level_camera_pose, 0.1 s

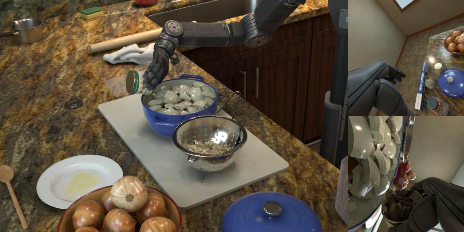R -126 722 1389, -74 51 -43, 43 -14 -89, 60, tips 15 5 105, 18 78 106, 3 77 105, -11 76 102, -23 73 92. L 365 290 1098, 0 100 0, 30 0 95, 81, tips 13 10 103, 18 -89 104, 3 -90 105, -11 -90 102, -24 -88 86. Camera 890, -3 52 85, 100 5 0
R469681597426551457543486411060t500500500i500500500m500500500r500500500l500500500 L591573525500600500530500595081t500500500i500500500m500500500r500500500l500500500

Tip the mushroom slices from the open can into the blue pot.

R472681599425550456543486411045t500533494i500484500m500488499r500496500 L591573524500600500530500595081
